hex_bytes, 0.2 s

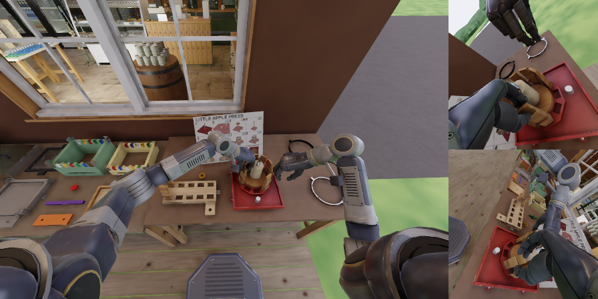R 240 529 304, 0 100 2, -97 0 23, 21, tips 15 29 124, 23 65 125, 7 65 125, -10 40 66, -22 39 59. L 96 592 390, 1 100 3, -96 1 -28, 5, tips 15 -36 124, 24 -56 125, 6 -55 125, -10 -43 56, -22 -42 51. Base. Camera 800, 0 76 65, 100 0 0

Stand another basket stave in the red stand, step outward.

800800800800800800C798008008008008008008008008008008008008008008007FE7FE833800800800FFF800800800800800800800800800800800800800800800800800800
